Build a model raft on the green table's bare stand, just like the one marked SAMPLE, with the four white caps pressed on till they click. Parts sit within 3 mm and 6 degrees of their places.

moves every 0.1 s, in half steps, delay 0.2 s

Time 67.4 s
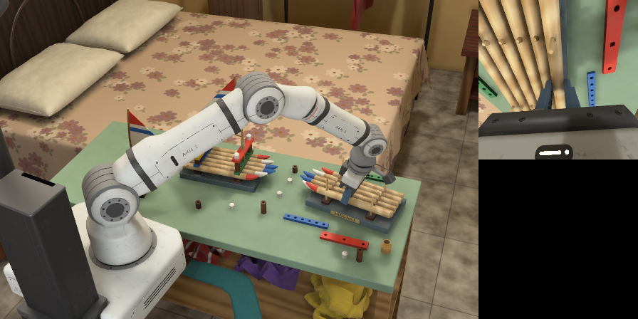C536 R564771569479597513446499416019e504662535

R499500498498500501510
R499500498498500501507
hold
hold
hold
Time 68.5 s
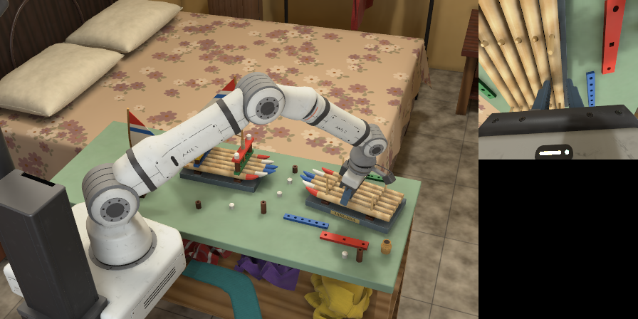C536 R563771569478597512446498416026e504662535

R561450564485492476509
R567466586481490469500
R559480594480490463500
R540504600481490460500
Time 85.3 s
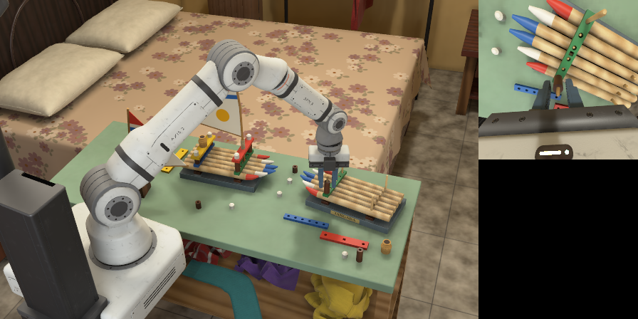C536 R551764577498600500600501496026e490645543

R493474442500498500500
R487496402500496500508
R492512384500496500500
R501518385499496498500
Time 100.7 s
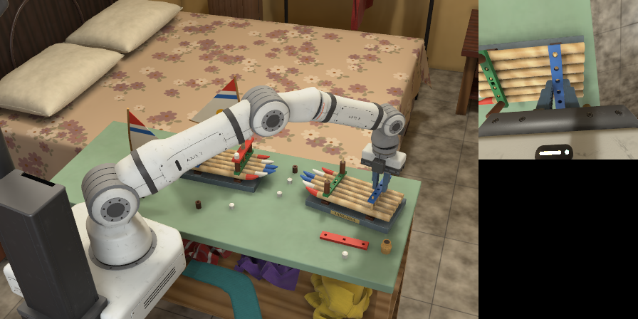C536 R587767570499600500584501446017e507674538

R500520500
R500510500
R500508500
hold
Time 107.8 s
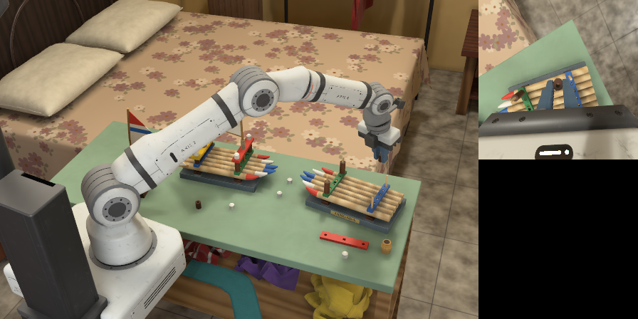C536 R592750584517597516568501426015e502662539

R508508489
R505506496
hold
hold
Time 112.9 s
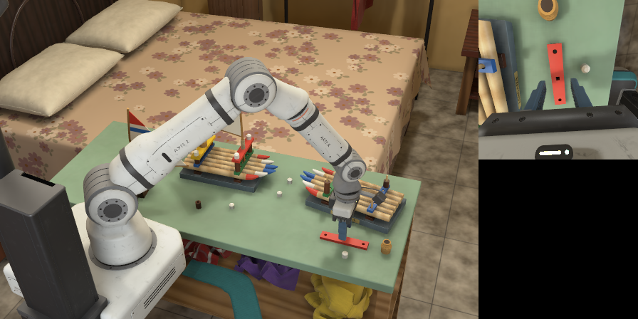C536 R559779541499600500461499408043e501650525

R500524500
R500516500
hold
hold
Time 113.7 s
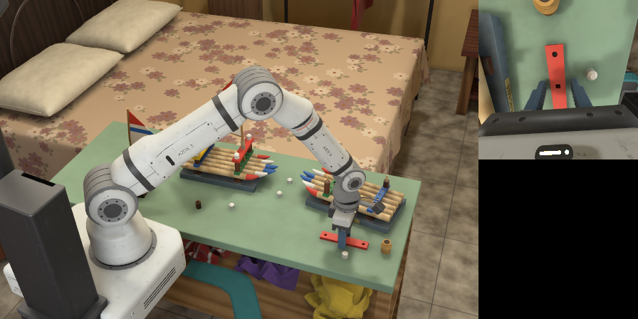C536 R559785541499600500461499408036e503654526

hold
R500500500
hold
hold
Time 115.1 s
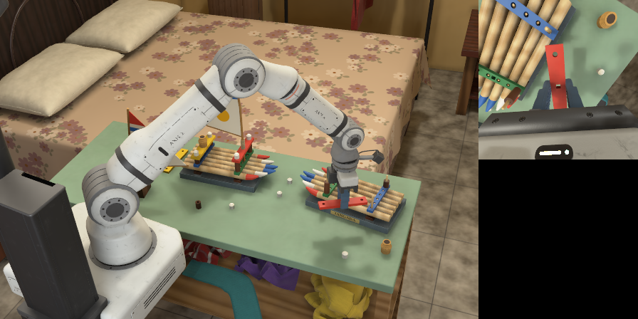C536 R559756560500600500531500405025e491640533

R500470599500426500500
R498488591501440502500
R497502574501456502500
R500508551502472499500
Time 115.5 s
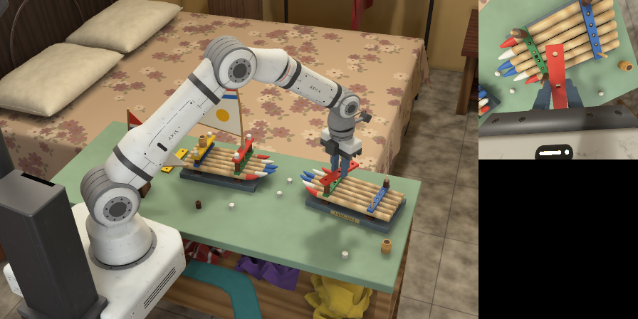C536 R558749581499600499575500433025e489643542

R499510531502484499500
R500510515500492500500
R500508504500496500500
R501504502
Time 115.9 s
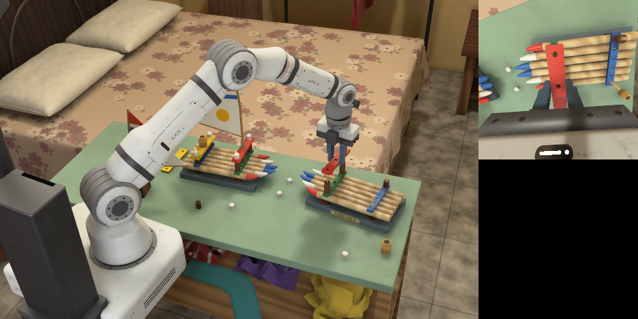C536 R558751588499600500584501445025e489647546

hold
R500500500
hold
hold
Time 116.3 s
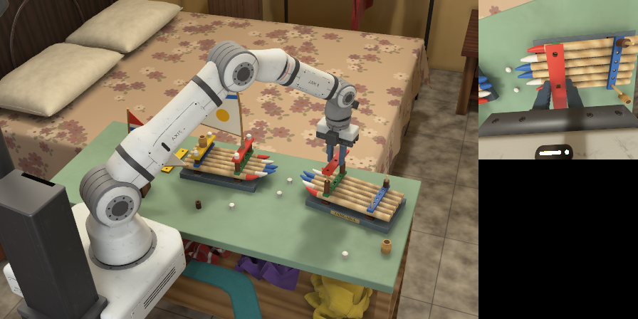C536 R558752589499600500584501446025e490647547

R499506498
R499512498502498499500
R500514500
R500510500500500500500
R500510500
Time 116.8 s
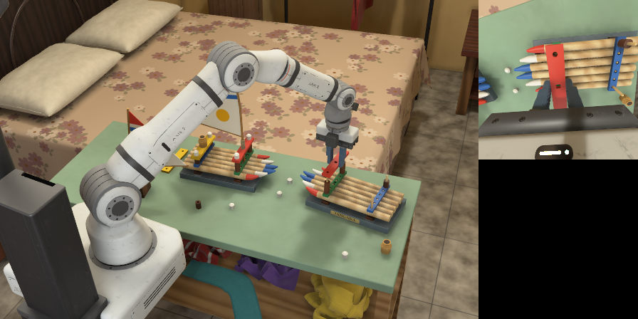C536 R558754589500600501585501447025e490648547

R500514500
R497518499
R497520499
R498516501
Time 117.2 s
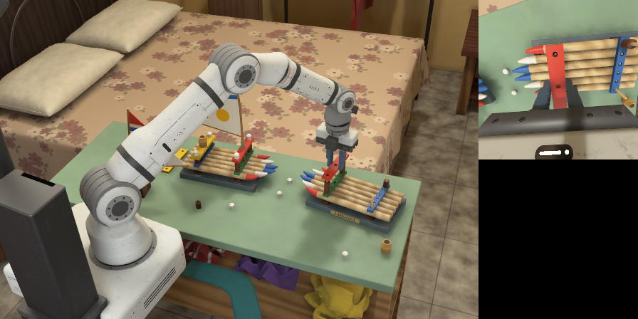C536 R558757589500600500584501446025e491650547

R500510500
R500504500
hold
hold
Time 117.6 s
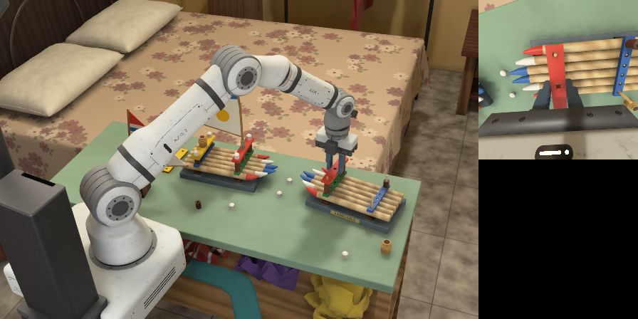C536 R558760589500600500584501446025e491651548

R500500500500500500510
hold
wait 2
R496486500
R489462501
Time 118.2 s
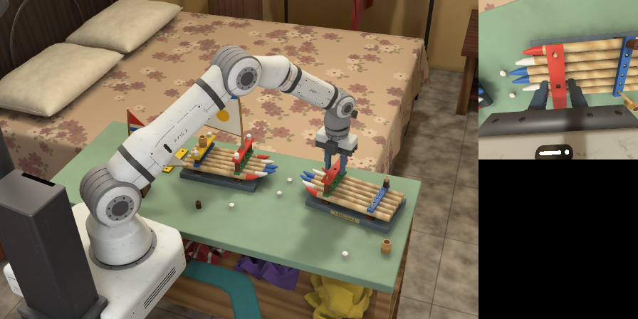C536 R558760589500600500584501446035e491651548

R460450503500498500500
R418456509
R391482513500496500497
R386520511500496500497
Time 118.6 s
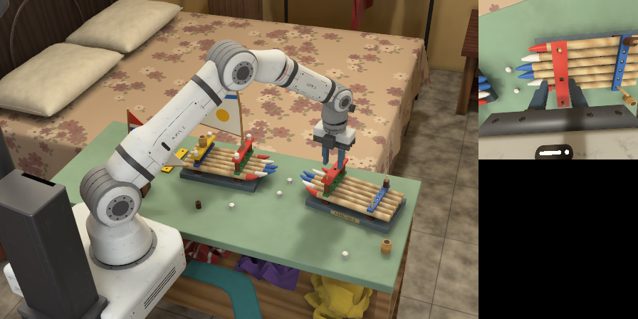C536 R549751590500600500585501447035e484641547

R396556509498496501500
R409580509498496501500
R427582510500496500500
R445570506500496500500
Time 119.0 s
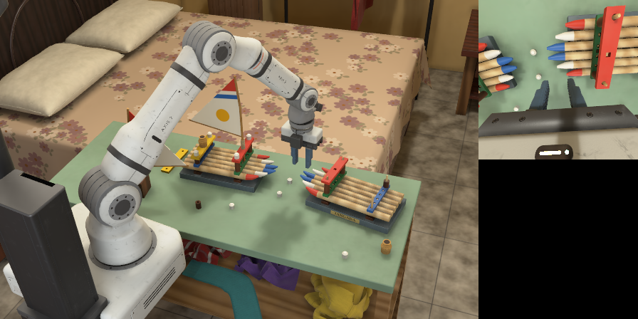C536 R528759592500600500586500450032e476636551

R464550504
R477534502
R487522501
R496514500
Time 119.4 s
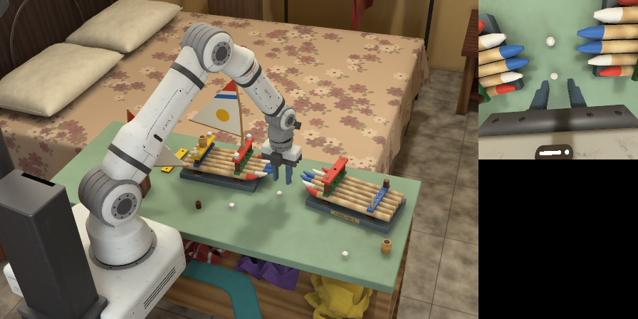C536 R518773593500600499587499451032e476640556

R498508501
hold
R500500500
hold
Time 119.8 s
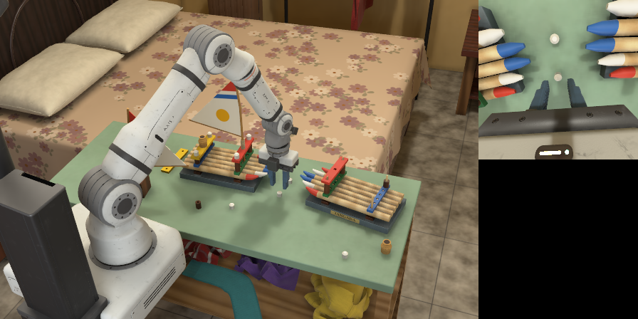C536 R516775593500600500587500451032e476641557

hold
R500514500501498502500
R502530499
R502536499
R499532498
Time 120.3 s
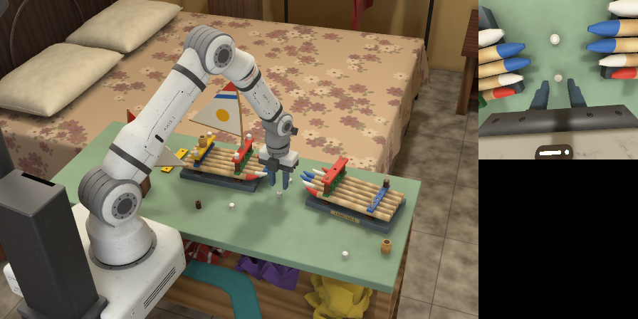C536 R517778593499600500588500452032e478644558

R497522499
R500514500
R500508500
R500502500
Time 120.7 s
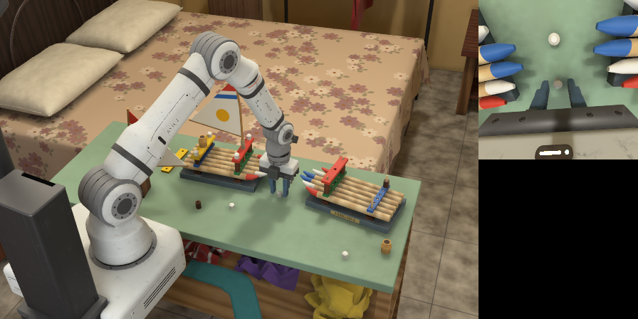C536 R517784593499600500588500452032e480647559

hold
R500498500500500500468
hold
hold
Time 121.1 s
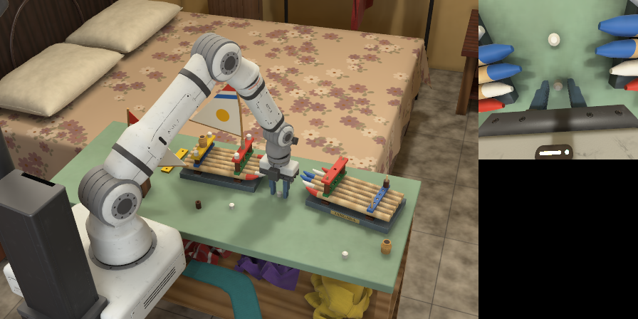C536 R517784593499600500588500452029e480648559

hold
hold
hold
hold
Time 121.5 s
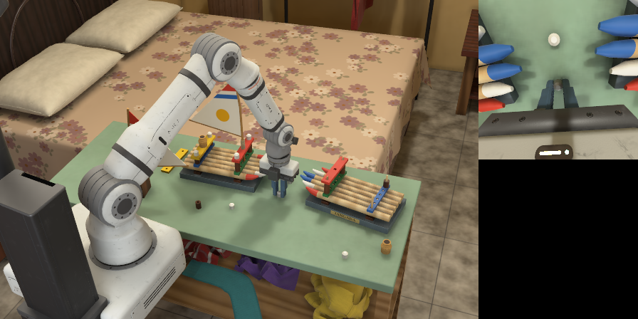C536 R517784593499600500588500452015e480648559

hold
R505476497
R514450493
R540428481500502500500
R564420468500504500500
R578418464500506500500
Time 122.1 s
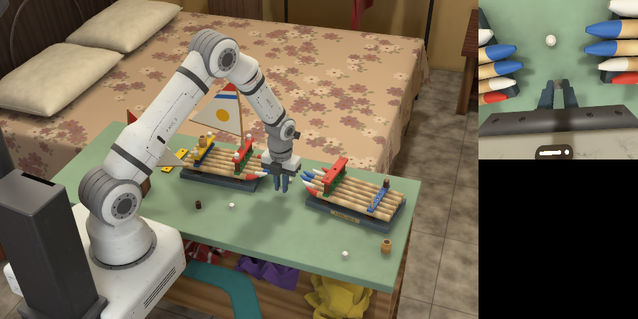C536 R523773590500600500587500451015e479642555

R580420463500506500500
R580422463500504500500
R578426464498504501500
R563440470498504501500
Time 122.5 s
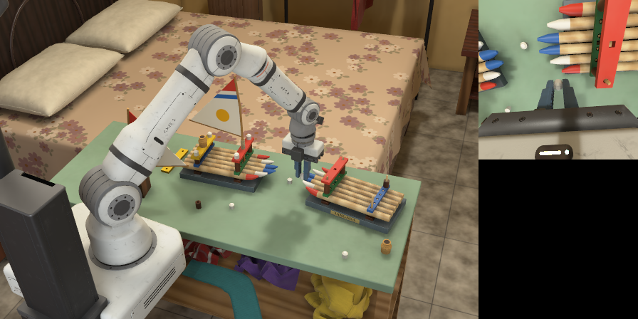C536 R538758583499600501586501448015e481636545

R547458478
R533476485499502498500
R524488489
R513498494
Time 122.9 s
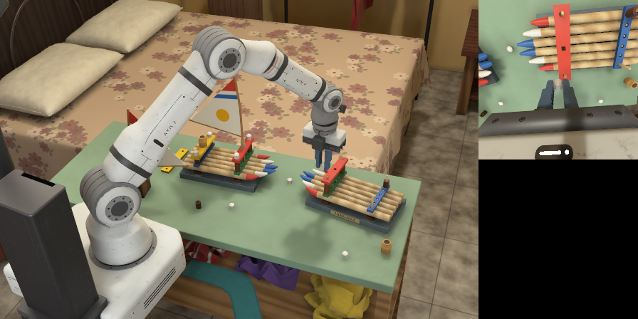C536 R549747578499600500584501446015e483636540

R505504497
R502504499
hold
R500500500
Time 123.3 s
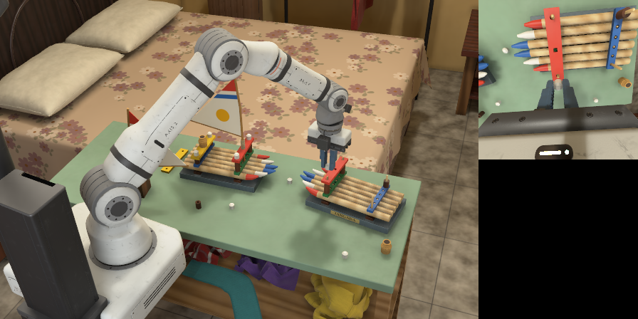C536 R551748577499600500584500446015e484637540

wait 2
R499514498
R497528499
R499530498
R500526500
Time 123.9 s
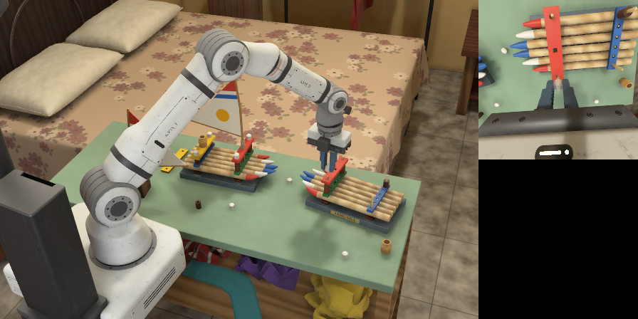C536 R551751577499600500584500446015e485638540

R499520498
R500514500
R500508500
R500508500
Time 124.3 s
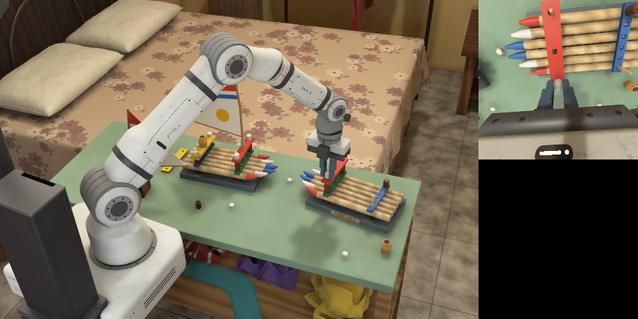C536 R551756577499600500584500446015e487640541

R500510500
R500514500
R500514500
hold
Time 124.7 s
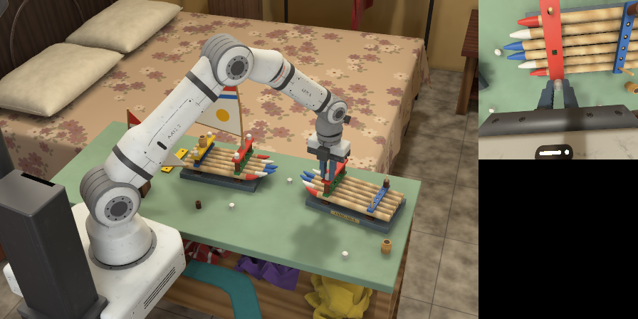C536 R551757577500600500584500446015e487641542

R500506500
R500498500
R500496500
hold
hold
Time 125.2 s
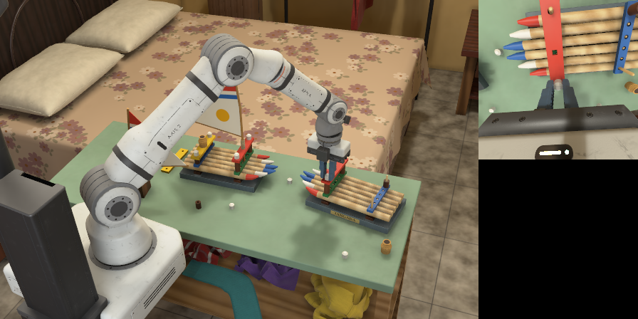C536 R551757577499600500584500446015e487641541

R500496500502500499510
hold
hold
hold
hold
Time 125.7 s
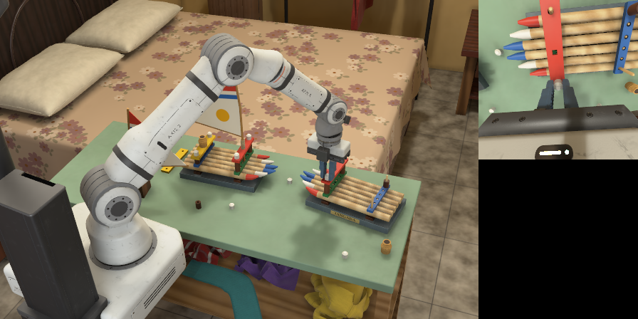C536 R551756577500600500584500446020e487640541

hold
R498486501
R498462501498500501500
R483460521498498501508
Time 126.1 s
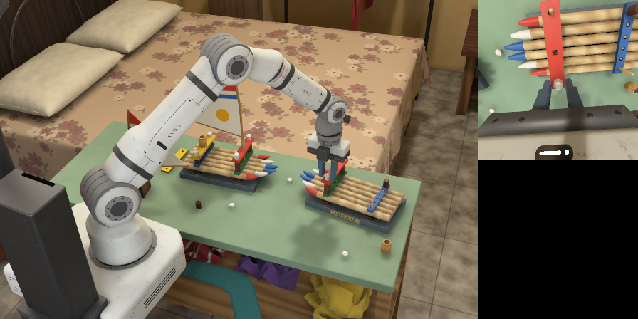C536 R551754577500600500584500446025e487640541

R457484555
R436518581500496500500
R431544588500496500500
R432558585502496499500
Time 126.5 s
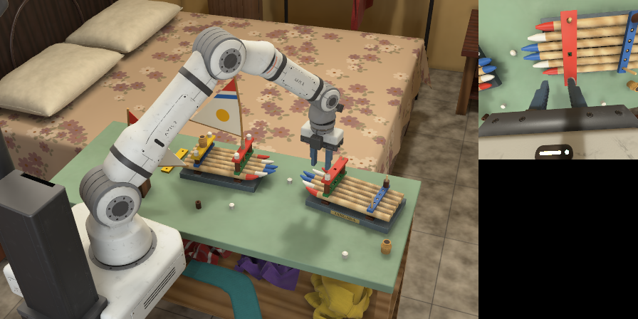C536 R541753590500600499586500448033e481638546

R435564583502496499500
R443564571500496500500
R459562550500496500500
R478552528
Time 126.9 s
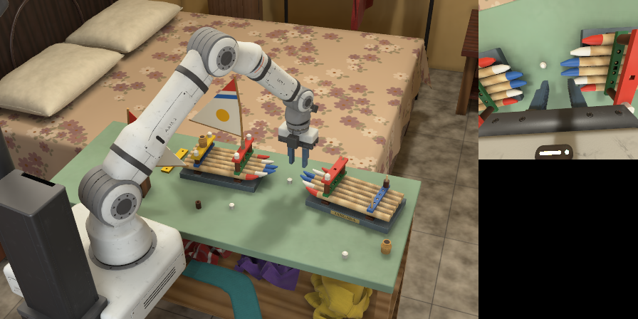C536 R529765605500600499587500450033e478644558

R490538511
R495524504
R498516501
R500508500
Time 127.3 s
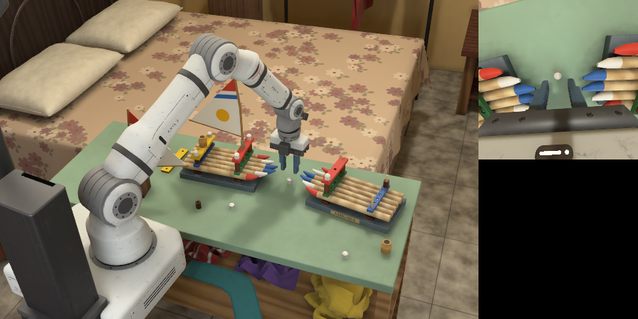C536 R526775609500600500587500451033e479650563

R500504500
hold
hold
hold
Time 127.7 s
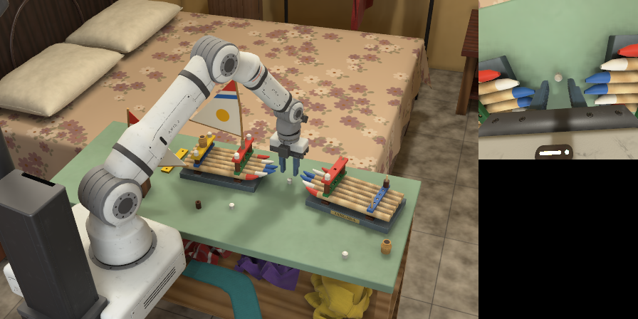C536 R526776609500600500587500451033e479651563

R500514500501498502500
R502530499
R502536499
R500530500
R497522499
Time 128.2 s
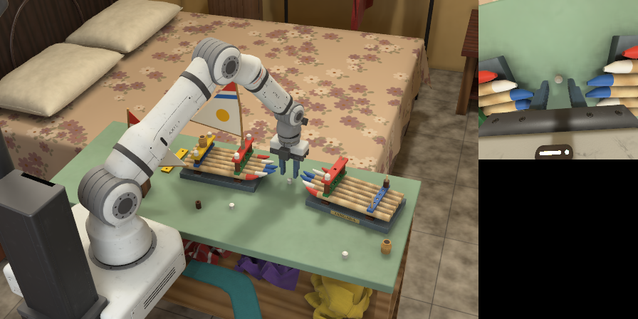C536 R526781609499600500588501452033e481654564

R500514500
hold
hold
R499500498500500500467
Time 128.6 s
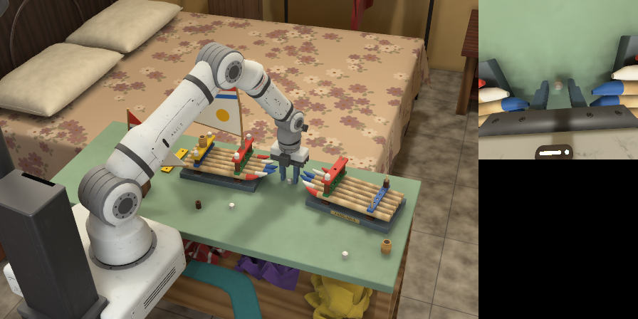C536 R526784609499600500588501452033e481657565

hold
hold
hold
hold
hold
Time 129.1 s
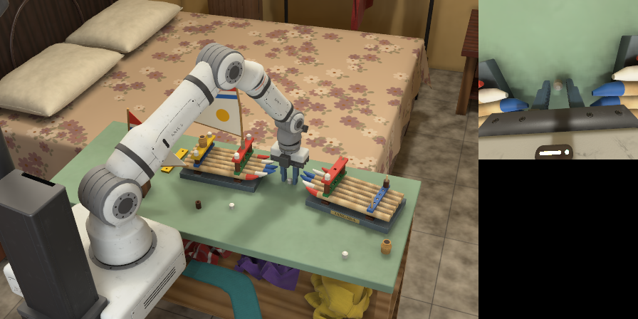C536 R526784609499600500588501452019e481657565

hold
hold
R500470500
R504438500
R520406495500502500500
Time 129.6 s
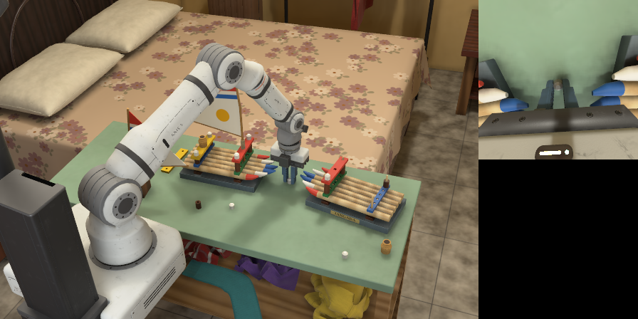C536 R526782609499600500588501452015e481655565

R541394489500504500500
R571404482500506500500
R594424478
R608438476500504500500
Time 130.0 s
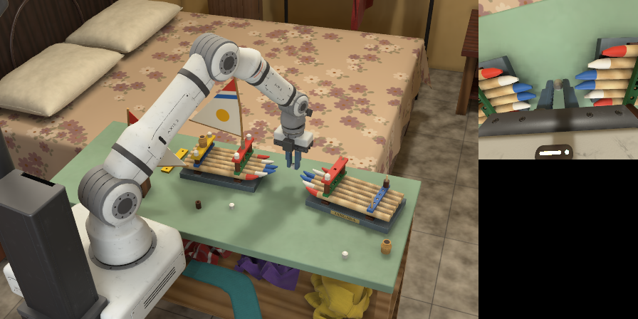C536 R534761607500600500586501450016e480646558

R610446475500506500500
R593454477
R573468481500502500500
R550482488
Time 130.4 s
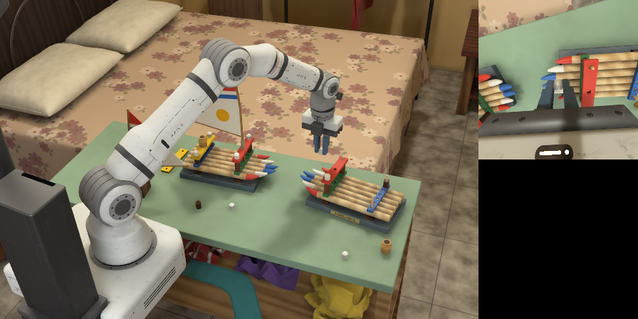C536 R557749602499600500585501447015e489652553

R532494494
R518502496
R508506498
hold
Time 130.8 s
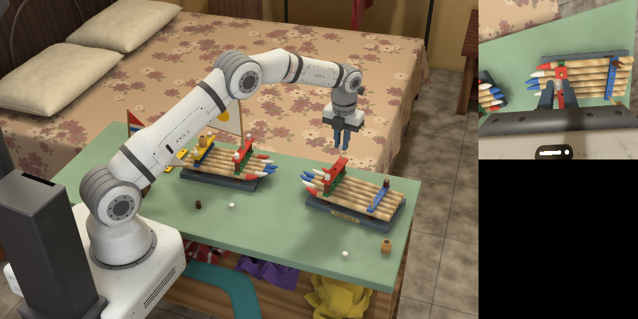C536 R565747600499600500585501447015e493657552

R500502500
hold
hold
R500512500
R500526500
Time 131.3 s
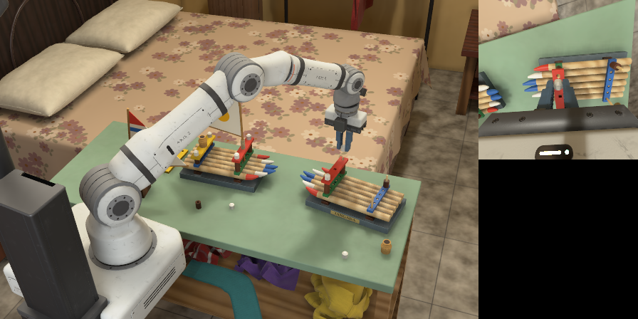C536 R565748600499600500585501447015e493658552

R500530500
R499524498
R499518498
R500514500
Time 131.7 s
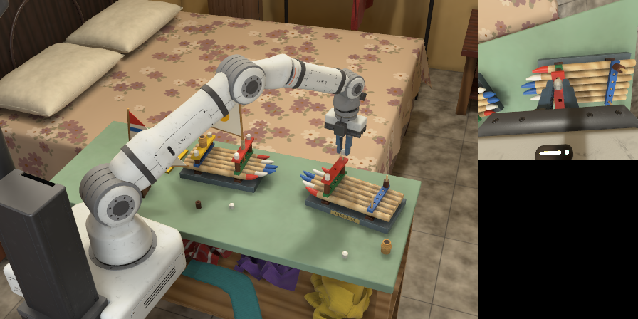C536 R565754600499600500585501447015e494660552

R500510500
R500506500
R500510500
R500514500
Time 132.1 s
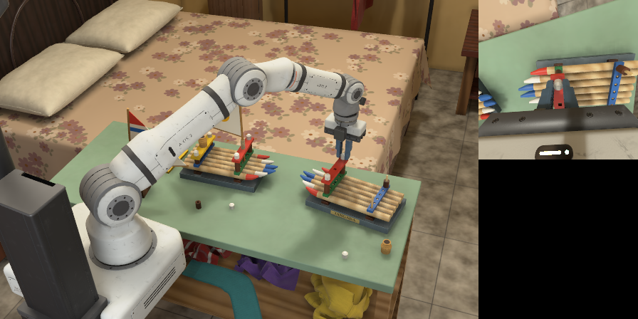C536 R565756600499600500585501447015e494661553

R500514500
hold
R500504500
R500496500
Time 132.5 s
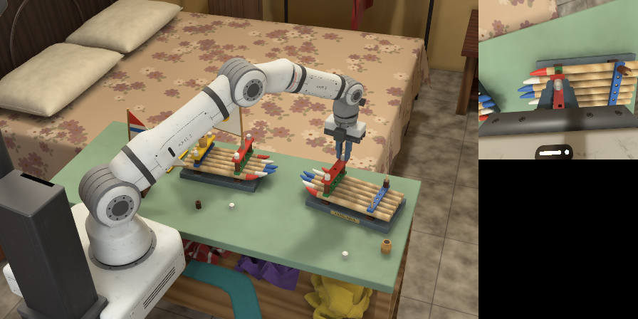C536 R565757600499600501585501447015e494662553

hold
hold
R500494500500500500510
hold
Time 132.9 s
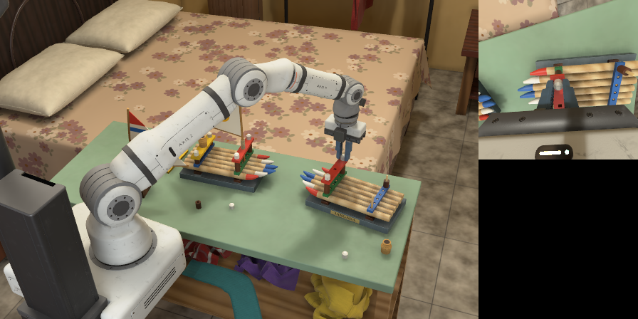C536 R565757600499600500584501447015e494661553

hold
hold
R497488499500498500500
R493464499502494499500
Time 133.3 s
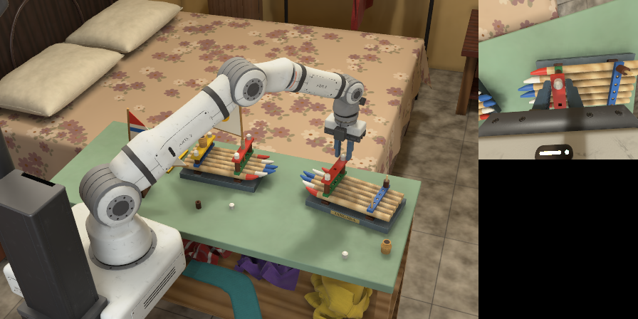C536 R565756600499600500585501447025e494661553

R462454494502482499509
R416470486504466498500
R384492484505452497500
R374512481505444497500
